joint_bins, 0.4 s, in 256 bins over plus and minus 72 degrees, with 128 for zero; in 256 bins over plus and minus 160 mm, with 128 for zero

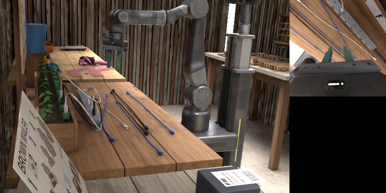R joints -2 14 77 5 84 -47, 495 -34 1003, 9 8 -99, 75 -66 1, 36. Torso joints 277. Base. Camera 843 1543 1275, -30 -92 -25, -95 30 5

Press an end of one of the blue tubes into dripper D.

130 140 137 92 128 107 83 128 128 128 128
